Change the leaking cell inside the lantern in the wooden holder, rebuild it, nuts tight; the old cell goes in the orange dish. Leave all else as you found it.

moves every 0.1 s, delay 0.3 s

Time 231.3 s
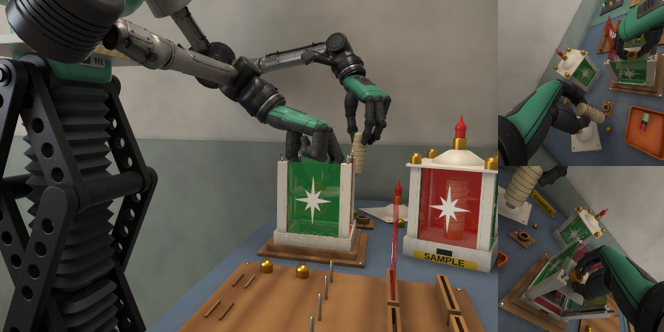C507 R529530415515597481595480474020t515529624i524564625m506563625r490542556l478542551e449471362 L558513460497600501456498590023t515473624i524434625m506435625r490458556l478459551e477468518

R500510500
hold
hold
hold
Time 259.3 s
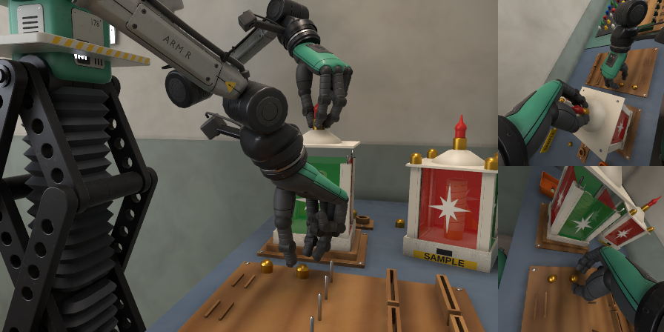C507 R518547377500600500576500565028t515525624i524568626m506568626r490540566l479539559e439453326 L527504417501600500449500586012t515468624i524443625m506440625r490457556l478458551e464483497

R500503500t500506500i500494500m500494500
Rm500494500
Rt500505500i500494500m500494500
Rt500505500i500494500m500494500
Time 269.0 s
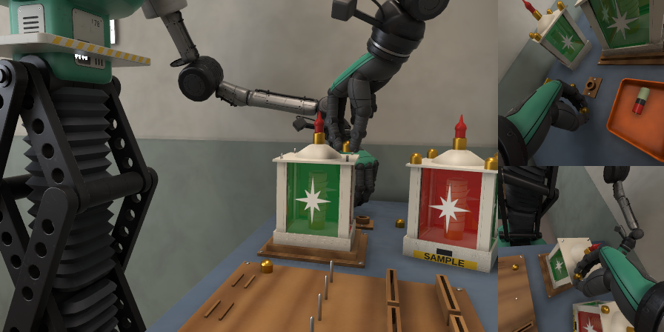C507 R537510398500600500458500591008t515534624i524558625m506558625r490543555l478542551e473442363 L557546468501600501449500586010t516466624i524440625m507442626r490460562l479461556e469478508

L467455482500481501500t501486495i499507497m500508496l500499498e464507504
L464455480500479500500r499499497l500499498e463508497
L463456479500479500500i499506498l500499498e466509490
L463458476499479500500m499507497
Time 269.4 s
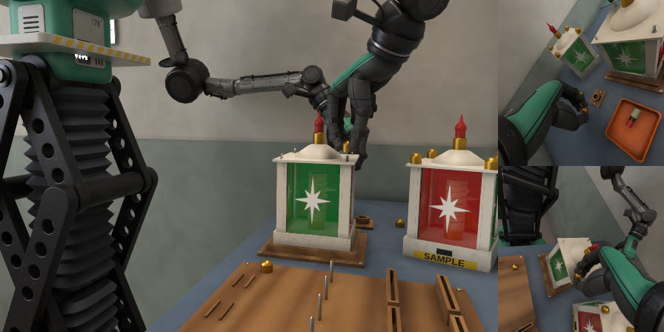C507 R537510398500600500458500591008t515535624i524558625m506558625r490543555l478542551e473441363 L549528464500600501436500577009t516465624i524441625m506442626r491460559l479460554e460479513

L464463473499481501500
L468476468500486501500t500487496r500498499l500499499
L473489464500492501500
L478500462500497500500
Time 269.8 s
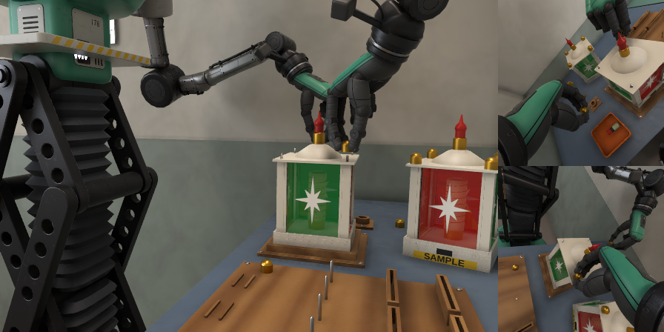C507 R537510398500600500458500591008t515535624i524558625m506558625r490543555l478542551e473442363 L534510455501600500416501555009t516465624i524441625m506443625r490459557l478459551e445482511

L481504463e498503487
L486505469e505501497
L490504479e506500500
L495502490
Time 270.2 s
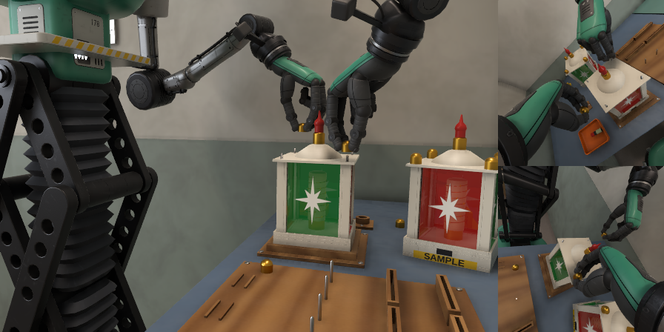C507 R537510398500600500458500591008t515535624i524558625m506558625r490543555l478542551e473442363 L523506441501600500411500546009t516465624i524441625m506443625r490457556l478458551e439485502

hold
hold
L500500500
L499501500
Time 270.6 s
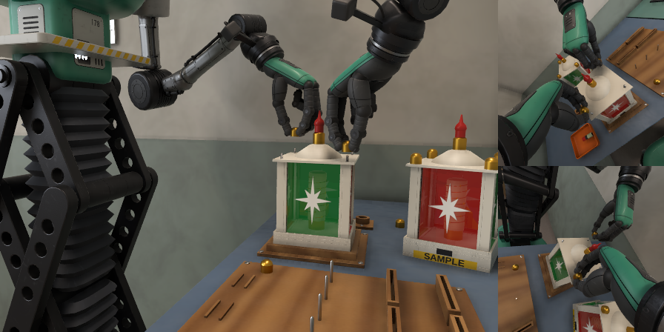C507 R537510398500600500458500591008t515535624i524558625m506558625r490543555l478542551e473442363 L520508434501600500411500546009t516465624i524441625m506443625r490457556l478458551e440485501

L497505499
L495510498
L497510499
L500507500
L502503501
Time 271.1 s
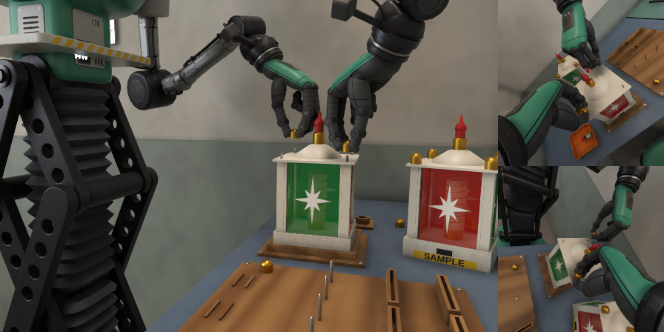C507 R537510398500600500458500591008t515535624i524558625m506558625r490543555l478542551e473442363 L519509434501600500411500546009t516465624i524441625m506443625r490457556l478458551e439485501

hold
L500500500
hold
hold
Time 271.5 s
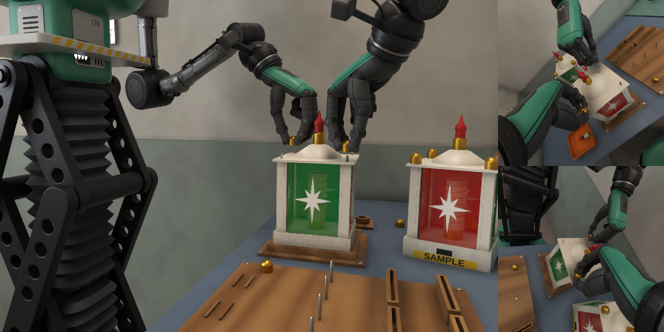C507 R537510398500600500458500591008t515535624i524558625m506558625r490543555l478542551e473442363 L519512434500600500411500546009t516465624i524441625m506443625r490457556l478458551e438485501

hold
R500500500 L500500500
R500502501 L501502501
R500503502 L502503501t500487496i498507498
R501503502 L502503501
R501503501 L502503500
R500504500 L500504500
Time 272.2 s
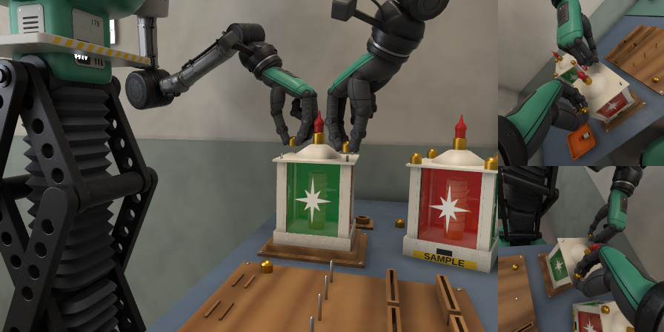C507 R537510398500600500458500591008t515535624i524558625m506558625r490543555l478542551e473442363 L519512433501600500411500546009t516465624i524441625m506443625r490457556l478458551e438485502

R499505500 L499505500
R499506499 L499505500
R500506499 L500505500
hold
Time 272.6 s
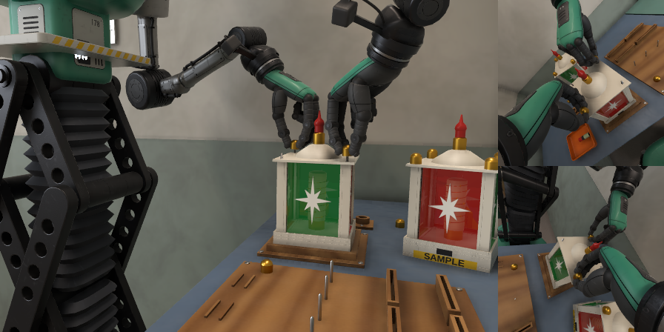C507 R537512399500600500458500591008t515535624i524558625m506558625r490543555l478542551e473442365 L520514434501600500411500546009t515466624i523441625m506443625r490457556l478458551e438485502

hold
hold
R500501499499515500500e491505470 L500502500501515501500
R500501500499529500500 L500502500501530501500
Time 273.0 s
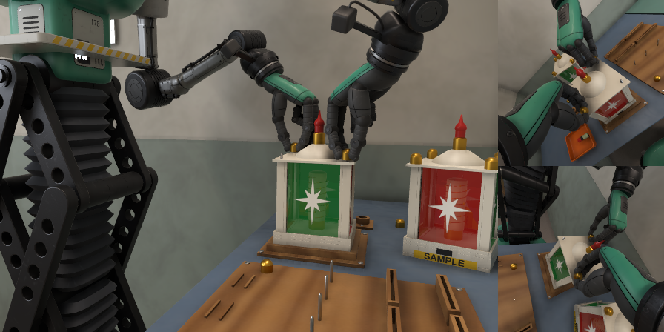C507 R537513399500600500458500591008t514535624i524558625m506558625r490543555l478542551e474442367 L520515434501600500411501546009t515466624i523441625m506443625r490457556l478458551e438485502

R499500500500537499500 L500501499501538502500
R500500500501542499500 L500501499500542502500
R500500500501548499500e472504452 L500502499500548501500e544483526
R500500500501551500500 L500501500500550501500
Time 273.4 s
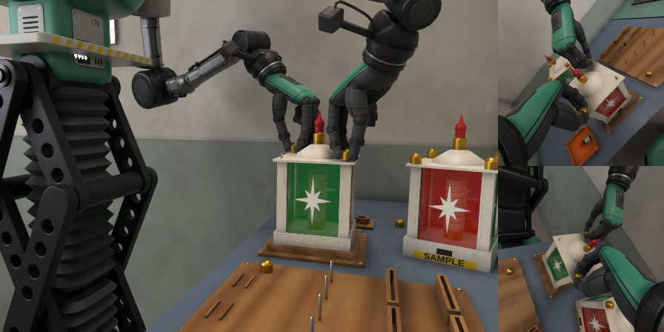C507 R537513399500600499476501597008t514535624i524558625m506558625r490543555l478542551e470444357 L520515434501600501422500562008t515466624i523441625m506443625r490457556l478458551e443483507

R499500501501548500500 L500501500500548501500t500486495m500505498
R499500501501544500500e480507482 L501501500500545501500e537489496
R499500502501544500500e477525495 L501501500500545501500
R499500501501546500500e478534505 L500501500500547501500
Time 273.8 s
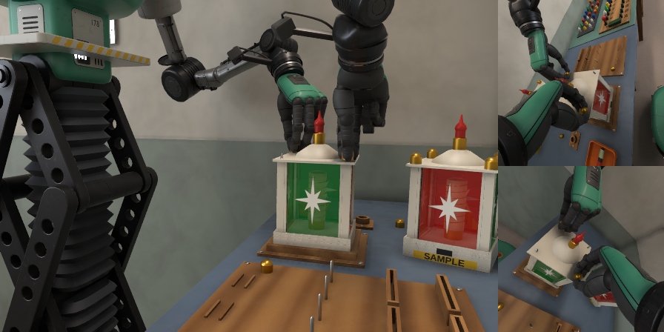C507 R537513399500600498538501592008t515535624i524558625m506558625r490543555l478542551e459446339 L520515434500600501473499596009t515466624i523442625m506443625r490457556l478458551e460477517

R499500501500549500500 L501501500500548501500
R500500501500553500500 L501502500500553501500
R500500501500557500500 L501501501500557500500
R500500501500543500500 L501501501500543500500
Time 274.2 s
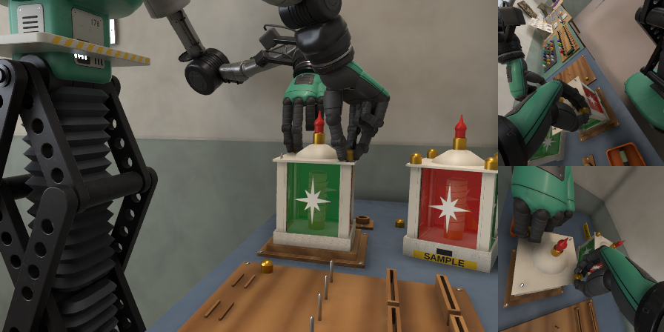C507 R537514399500600499585500553009t514535624i524558625m506558625r490543555l478542551e451453335 L520515434500600501536499593009t515466624i523441625m506443625r490457556l478458551e475472514

R500500501500521500500t503512496i499493498m500495499 L501501501500520501500t499489497i499506498
Rt501505498i499497499m500498499 Lt500495499i500503499m500502499
R500500500499500501500t500499500i500501500m500501500 L500501500500499500500t500501500i500499500m500500499
R500500500501482503500t500499500 L500501500499482500500t500501500m500499500
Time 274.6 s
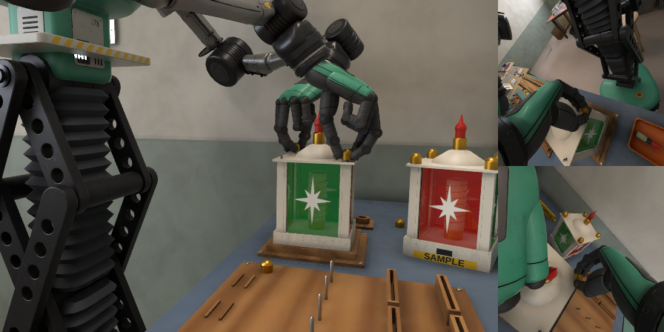C507 R537514399501600500599499486008t514535624i524558625m506558625r490543555l478542551e449462344 L520515434500600500587500548008t515465624i523441625m506443625r490457556l478458551e488468503

R500500500504461506500t500498500i500502500m500502500e502481477 L499501501496461500500t500502500i500498500m500498500
R501499499504449506500t500498500i500502500m500502500 L499500501496448500500t500502500i500498500m500498500
R501498500503448503500t500496500i500504500m500504500 L499500501497447499500t500503500i500497500m500497500e457512531
R500498500502449501500m500504500 L499499500499449499500i500498500m500497500
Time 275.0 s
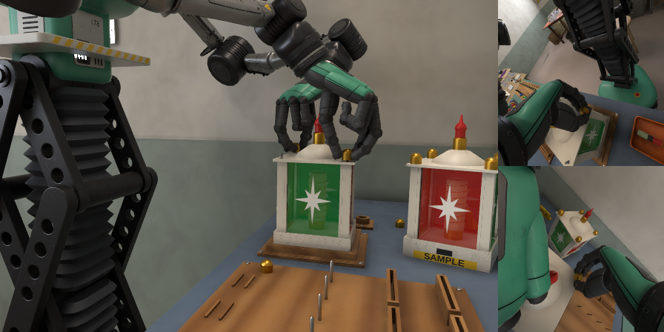C507 R537514399499600500599501489012t513533624i524559625m506560626r490543555l478542551e449462344 L520515434499600499585501552012t515467624i523439625m506442625r490457556l478458551e488468503

R500498500501450500500r500499502l500499501 L498499500499450499500m500496500r500501502l500501501
R501499500501451500500t501499500i500501500r500496504l501497503 L499499499500451500500r500502504l500502504
R501500500501449500500t501500500i500501500r500499505l501498505 L499500499500449500500i500499500r500501503l501503504e455514501
R501500500500445500500t501500500r500499503e530488535 L499500498500445499500r500501506l501501505
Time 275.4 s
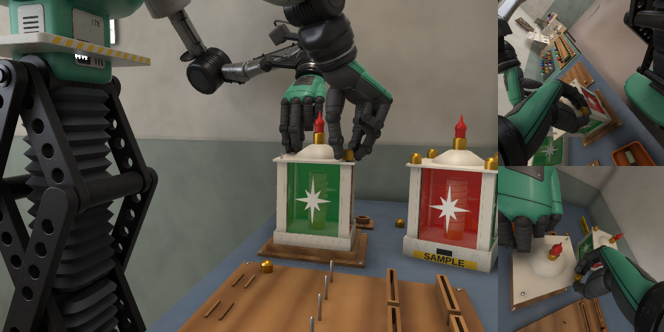C507 R537513399492600500582506557019t513529624i524563625m506564626r490543555l478542551e453453338 L520515434502600497530503595018t515470624i523436625m506439625r490457556l478458551e472473516

R500500501501445499500t501505500i500495500m500494500r500500507l500500506 L499499499500445499500t500495500i500504500m500504500r500501507l501501506
R499499501503450497500i500495500 L500499500500450501500
R499500500505455496500i500495500m500494500 L500500500500455503500t500495500i500504500m500504500
R500501498505464497500t501500500i499500500m500499499 L500500499500464503500t500499500i500500499m501500500
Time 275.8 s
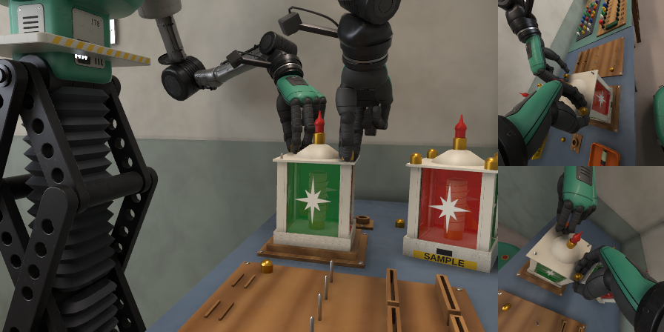C507 R538514399493600495524506597021t514529624i524564625m506565626r490541560l479539555e462449347 L520516434503600499460502592019t515471624i523436625m506436625r490459560l478461555e454478518

R500501499503480499500t500505498i499498499m500497498r500500499l501500499 L500500499500480502500t501494498i500502499m500502499r500500499l500499499
R500501499500500499500t500511496i499495498m500496497r500500497l501500497e500498495 L500500499501500501500t502489496i499504498m500505497r500500497l501500497
R501500499499520500500t499508498i500497499m500497499e487507463 L500500500501520500500t502487495i499505498m499506497l501500497
R499500499500533500500t499508498i499496499r500500497l501500497 L501499499500533500500i499505499r500500497l501500497e525491528
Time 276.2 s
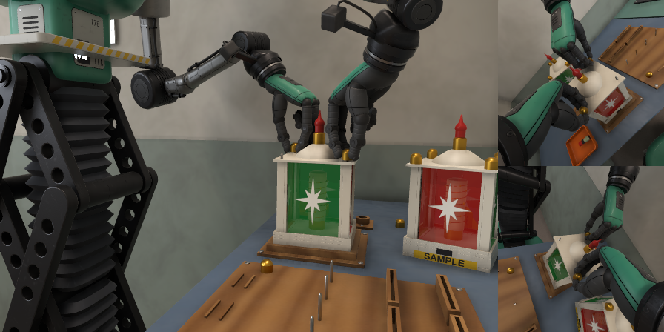C507 R538513399500600499463500593013t516532625i524560626m506559626r490540566l478539560e472444365 L520515434500600500414500551013t514467625i524440625m506439625r490460566l479461560e439484504

R499500499500540500500t500509498m500496499r500500497l501500497 L501499499500539500500m500506498r500500497l501500497
R499500500500546500500t502510497i499496499m499494498 L501499499500545500500i499505499
R500500500501551500500t503512496i499495498m499493497r500500497l500500498 L500500500500551500500r500500497l500500498e547482524
R499499500501551499500l500500498 L501499500499552501500
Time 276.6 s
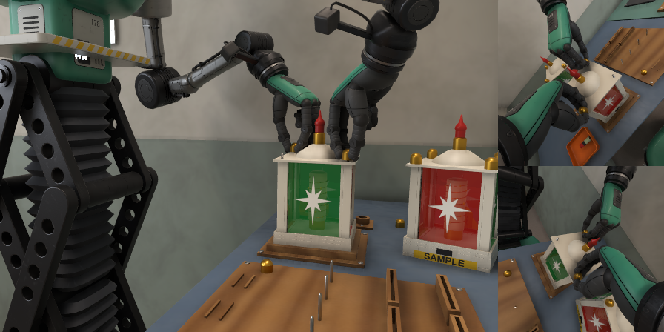C507 R538514399500600499480501598011t514534624i524559625m507560625r490540563l479539557e469446356 L519516434499600501425499566010t516465623i523440624m506440624r490460563l479461557e444483508

R499499501501549499500t503513496i499494498m500493497r500501497l500500498e477506475 L501499500499550501500t500488496r500499497l500499498
R499499502501547500500l500501498e476520491 L501499500500548501500
R499499502501548500500e478529503 L500500500500549500500
R499499501500550500500r499501498 L500500500500550501500t499488496m500504498r499499498l500499499
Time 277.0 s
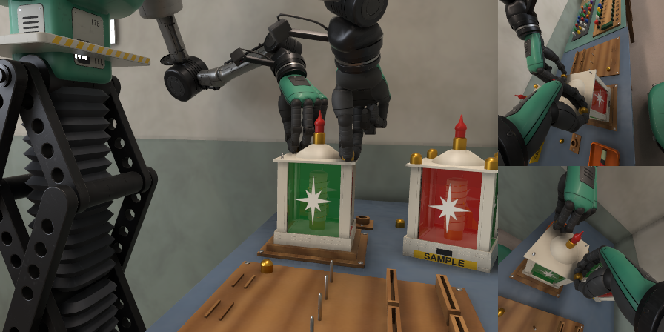C507 R537514399500600499546501589009t514535623i523559625m506559625r490540559l479539554e457449339 L520516434500600501482499598010t516466624i523441625m506440624r490460560l479461554e461476517

R500499501500554500500 L500500500500554501500
R500499501500558500500r500501499l500501499 L501500500500559501500
R500499501500547500500 L501499500500547501500r500498499l500499499
R500499501499525500500t504512496 L500499500500525500500t499489497r500499499
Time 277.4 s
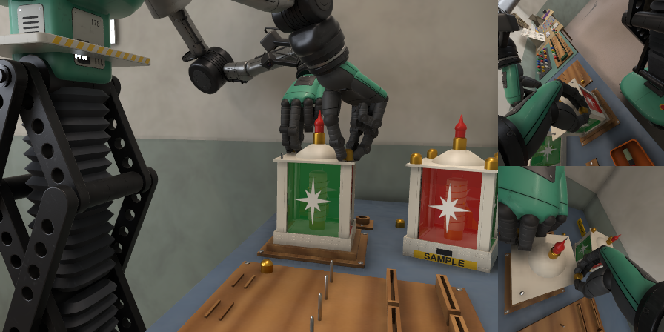C507 R537514399500600499591500541009t514535624i524558625m506559625r490541557l479540552e448458338 L520516434500600501547499588010t516466624i523441625m506441624r490459557l479460552e477472512

Rt502506499i499497499m500497499 Lt499495499i500503499m500503499
Rt499500500i500501500m500501500l500499501 L499499500500501500500t500501500i500501500m500501500r500501500l500501501
R500499500501486502500t500499500 L500499500499486500500t500501500i500499500m500499500e489506506
R501499500504465505500t500499500i500502500m500501500 L500499500496464500500t500501500i500498500m500498500
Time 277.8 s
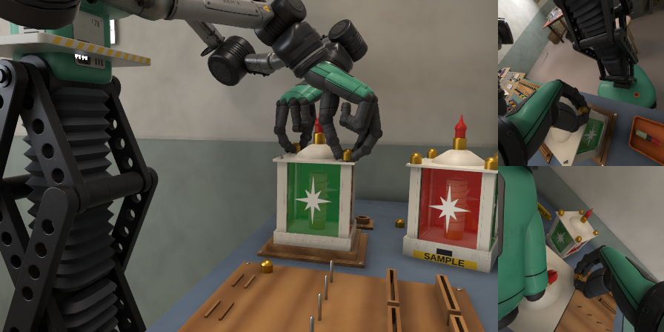C507 R537514399501600500598499482009t514535624i524558625m506559625r490542556l478541551e448465347 L520515434499600500589500546010t516465624i523441625m507440624r490457556l478458551e489467502

R501499499505450506500t500498500i500502500m500502500 L499500500495449500500t500501500i500498500m500498500
R500498499503447504500t500498500i500503500m500503500 L498500501497446500500
R500499500501447501500i500502500 L498500501499448500500
R501499500501448500500i500502500m500502500r500499501l501500501e519480500 L499499500499449499500
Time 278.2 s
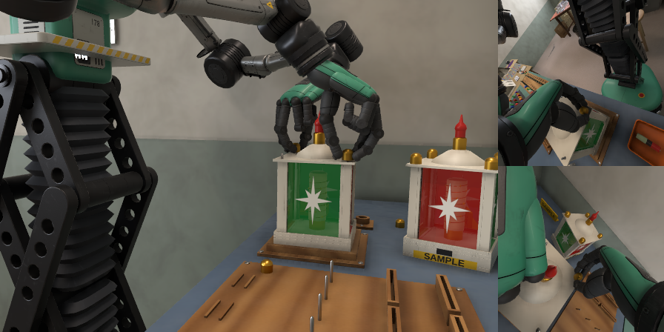C507 R537514399497600501600503503013t514532624i524560625m506561625r490542556l478540552e448463344 L520515434500600498578501563014t516468624i523439625m507439625r490458556l478459552e484470506

R501500500501449500500r500499502 L499499499499450499500i500499500m500499500r500501502l501500501
R501499499500448500500t501499500i500501500m500501500l500500502 L499500499500448499500t500501500i500498500r500503503l501502503e453514501
R500500501500444500500i500501500r500499505l500499505 L498500498500444500500t500502500m500498500r500501506l501501505
R500499500501444499500t501504500i500496500m500495499r500499508l500499507 L498500498500444500500t500496500i500503500m500504500r500500508l501501507
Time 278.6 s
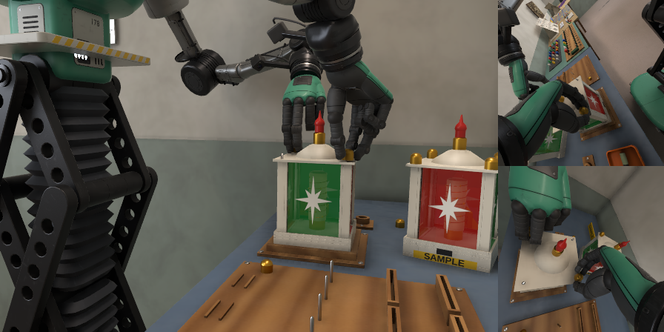C507 R537513400493600499572506569018t514531624i524563625m506564625r490542557l478540552e453454340 L520515434502600497515503599016t515469624i523438625m507437625r490458556l478459552e468474518

R499500500504450498500m500495499 L499500499500450501500e455520462
R499500499505455497500i500496500m500495500 L500500500500456503500l500500503
R500501499505465497500t500501500i499500500m500501500e521480542 L500500500500465504500t499500500i500499500m499500500
R500500499502480498500t501506498i499498499m500499499r500500499l501500499 L500501499501480502500t501495499i500501500m499502499r500500499l500500499
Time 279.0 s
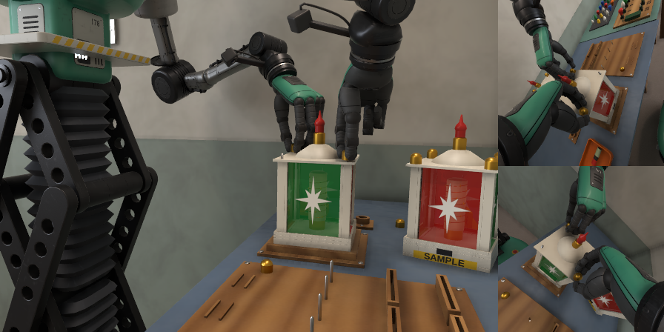C507 R538513399495600495505506600018t514531624i524563625m506563625r491540562l478539557e465449352 L520515434503600499443502582017t515469624i523437625m507437625r490460563l479461557e449480514

R501500499500500499500t501512496i499496498m500496498r500500497l501500497 L500501499501500500500t502490497i499504499m499505498r500500497l501500497
R500501500499519500500t501510497i499495498 L500501499501520500500t502486495i499506498m500506497
R500500500500532500500t500507498r500500497l501500497 L500500499501532500500r500500497l501499497
R499499500500538500500i500496499m500497499r500500497l501500497 L500500499500538500500t502487496i499506498m500506498r500500497l501500497
